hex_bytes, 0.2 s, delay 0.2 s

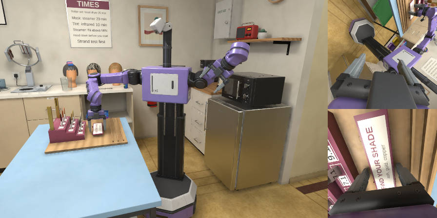R -415 483 1231, 0 100 0, 95 0 30, 78. L 230 160 1041, -45 72 53, -64 -67 38, 94. Base. Camera 516, 0 27 96, 100 -1 0

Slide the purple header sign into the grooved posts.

80080080080080080074E800800800800800800000800800800
